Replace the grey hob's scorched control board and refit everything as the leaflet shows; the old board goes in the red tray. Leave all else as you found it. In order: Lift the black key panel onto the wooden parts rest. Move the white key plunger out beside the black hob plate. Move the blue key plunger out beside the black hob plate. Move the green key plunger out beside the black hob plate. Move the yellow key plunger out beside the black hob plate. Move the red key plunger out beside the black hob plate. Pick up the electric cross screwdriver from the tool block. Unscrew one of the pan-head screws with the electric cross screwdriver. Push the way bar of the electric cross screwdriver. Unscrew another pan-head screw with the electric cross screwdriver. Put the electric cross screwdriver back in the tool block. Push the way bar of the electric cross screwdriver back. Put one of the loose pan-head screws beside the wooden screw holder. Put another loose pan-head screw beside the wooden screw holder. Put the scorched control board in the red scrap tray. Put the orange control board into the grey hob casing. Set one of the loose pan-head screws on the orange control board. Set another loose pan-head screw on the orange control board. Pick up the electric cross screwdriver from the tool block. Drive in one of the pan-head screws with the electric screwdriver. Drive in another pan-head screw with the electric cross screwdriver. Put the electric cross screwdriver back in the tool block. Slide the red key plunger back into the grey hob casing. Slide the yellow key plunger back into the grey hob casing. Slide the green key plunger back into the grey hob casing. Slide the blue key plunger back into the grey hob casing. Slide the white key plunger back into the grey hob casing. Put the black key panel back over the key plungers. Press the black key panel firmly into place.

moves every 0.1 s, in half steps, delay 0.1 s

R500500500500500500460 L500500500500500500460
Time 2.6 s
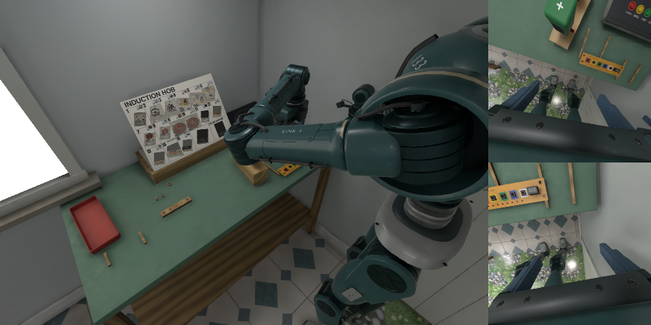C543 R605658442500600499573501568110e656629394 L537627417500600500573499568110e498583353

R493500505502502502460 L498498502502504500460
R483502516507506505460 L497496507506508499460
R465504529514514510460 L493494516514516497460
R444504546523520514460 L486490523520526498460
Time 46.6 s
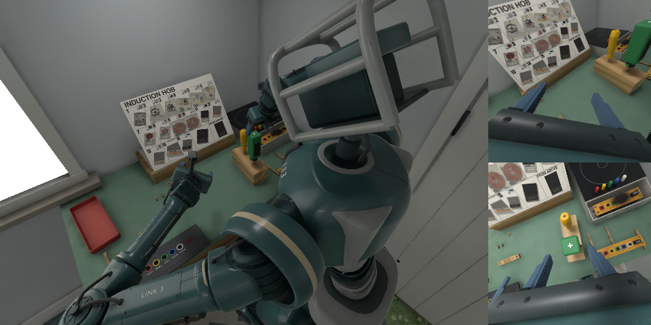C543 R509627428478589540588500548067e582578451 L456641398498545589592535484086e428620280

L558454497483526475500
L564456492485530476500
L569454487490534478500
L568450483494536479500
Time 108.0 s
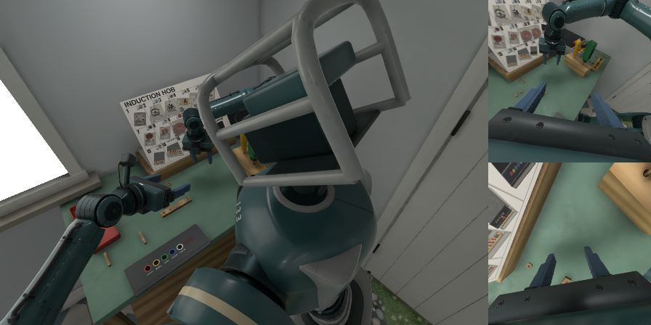C543 R454665431502599511599500485054e527594440 L448619360537549579591500458086e413607244

R548468593513524495500
R550468590513524495500
R555470587513524493500e539492503
R563474584513526493500e537488501
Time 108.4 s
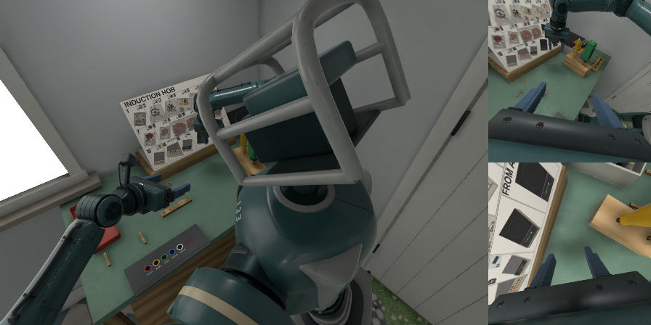C543 R466657454508598520594500465054e536592442 L448619360537549579591500458086e413607244

R570478580513526493500
R578482575513526493500
R586490567513524491500
R591494560511522492500
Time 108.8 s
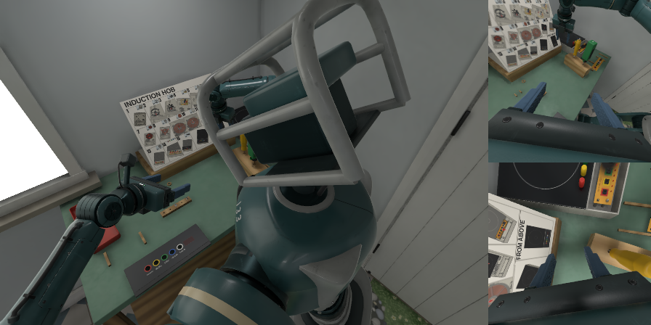C543 R481652472517595527585500448054e545592442 L448619360537549579591500458086e413607244

R595498551511522492500
R596502545509520492500
R600508542507518493500e557512491
R603510537507518493500e557512489
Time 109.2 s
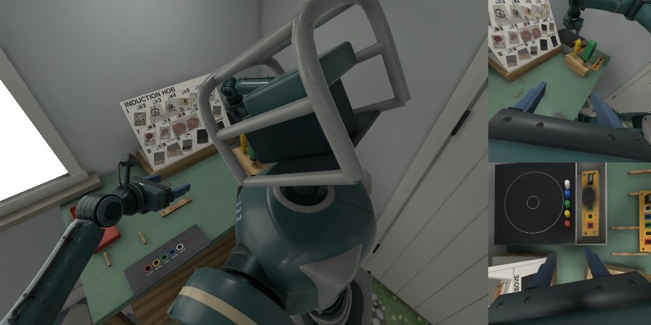C543 R502651483527591530575500434054e558595441 L448619360537549579591500458086e413607245

R602510531507516493500
R601514529507514493500
R599520526507514495500
R590526523505514495500
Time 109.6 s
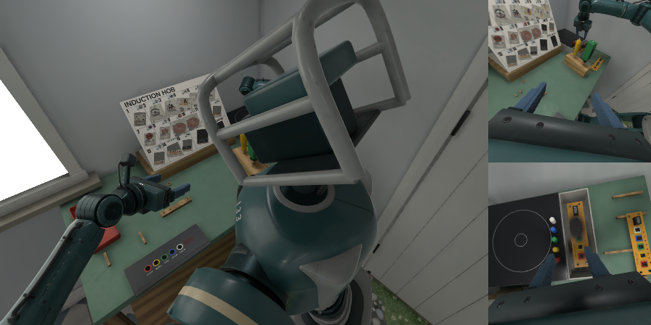C543 R524654491535588531567499426054e571599438 L448619360537549579591500458086e413607244

R558534515503508495500
R528538507
R509526502
R502508500500502500500
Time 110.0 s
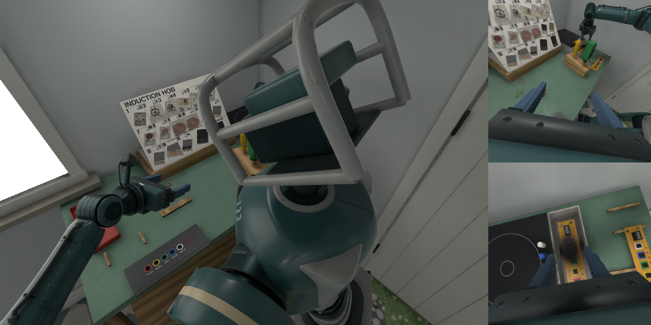C543 R538661494540587531562499422054e578602436 L448619360537549579591500458086e413607244

hold
hold
R498514500
R498532500
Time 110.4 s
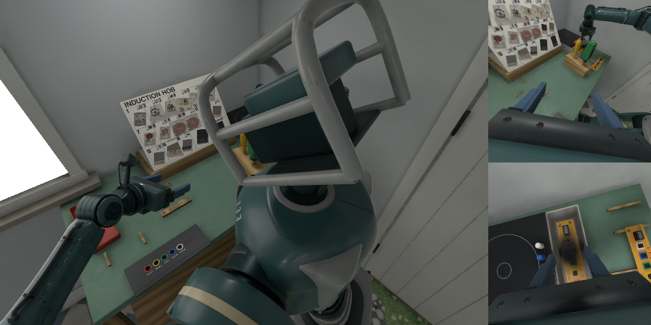C543 R538662494540586530561499421054e578602436 L448619360536549579591500458086e413607244

R498542500
R498546500
R498542500
R500536500
